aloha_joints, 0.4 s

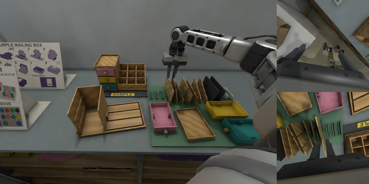R joints 88 65 -88 74 89 -90 -141, 482 -456 1002, 0 0 -100, 50 87 0, 19. L joints 105 67 -80 102 102 -112 38, 401 339 1158, 0 0 -100, 0 -100 0, 110. Torso joints 461. Base. Head -30 41. Camera 114 -42 1342, 65 -37 -66, -49 -87 0
[1.835, 1.163, -1.390, 1.779, 1.773, -1.960, 0.667, 1.00, 1.532, 1.127, -1.528, 1.288, 1.555, -1.578, -2.459, 0.18, 0.461, 0.000, 0.000, 0.000, -0.517, 0.718]

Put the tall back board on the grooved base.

[1.835, 1.163, -1.390, 1.779, 1.773, -1.960, 0.667, 1.00, 1.517, 1.126, -1.529, 1.263, 1.549, -1.558, -2.482, 0.18, 0.461, 0.000, 0.000, 0.000, -0.517, 0.718]
